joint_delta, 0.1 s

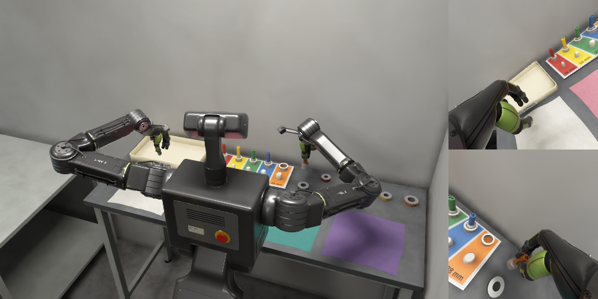R joints 72 39 -61 102 -129 86 -131, 558 -157 121, -1 0 -100, 100 8 -1, 5, tips 15 35 124, 24 52 126, 6 57 125, -10 43 56, -22 41 51. L joints 47 104 -40 127 83 -58 33, 378 396 161, 0 0 -100, -100 1 0, 29, tips 15 -25 125, 24 -68 125, 6 -69 126, -10 -40 66, -21 -39 60. Torso joints 386. Base. Camera -885 -416 1172, 76 32 -57, 36 -93 -5

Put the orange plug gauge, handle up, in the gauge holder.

R517430480451480497509495t502515494i498492497m500491496r500500500l501499501 L501501499500501501499501t500500500i500500500r500500500l500500500 B500500500
